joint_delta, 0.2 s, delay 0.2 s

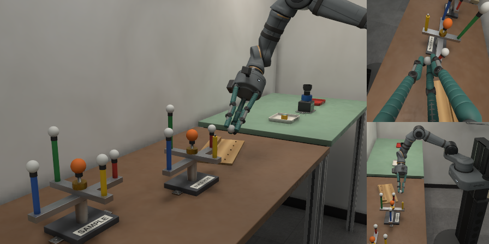R joints 65 -50 58 97 51 61 -38, 555 -34 947, 17 71 -68, 70 40 59, 22. Torso joints 845. Base. Camera 327 1143 1253, 30 -92 -24, -95 -31 0

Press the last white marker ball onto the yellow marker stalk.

R644247477661904580079478
